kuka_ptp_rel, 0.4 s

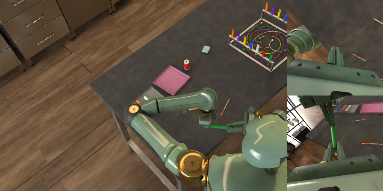R joints 62 22 -75 113 -124 49 -24, 377 124 105, -1 86 -50, 100 1 0, 14. L joints 98 60 -93 130 122 -106 15, 376 233 113, 0 -1 -100, 100 1 0, 3. Torso joints 316. Camera -343 149 1399, 53 26 -81, 23 -96 -16

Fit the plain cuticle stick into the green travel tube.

R: GRIP(0.3)
L: PTP_REL {A1 0.00, A2 -0.15, A3 -0.04, A4 0.00, A5 0.00, A6 0.00, A7 0.20}
L: GRIP(41.3)
